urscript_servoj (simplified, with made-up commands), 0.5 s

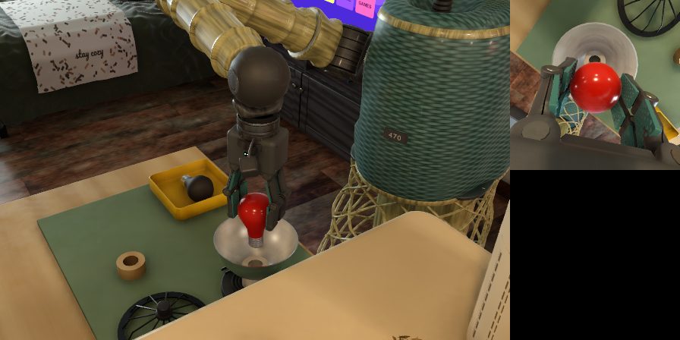R joints 122 26 71 96 -62 -84 -127, 731 -9 190, 0 -1 -100, 18 -98 1, 57. Torso joints 423. Camera 1309 425 731, -67 -51 -54, -61 79 1
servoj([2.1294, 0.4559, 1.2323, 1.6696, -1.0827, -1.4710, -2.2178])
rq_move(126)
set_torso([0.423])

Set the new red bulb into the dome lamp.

servoj([2.1097, 0.4587, 1.2268, 1.6818, -1.0954, -1.4500, -2.2642])
rq_move(133)
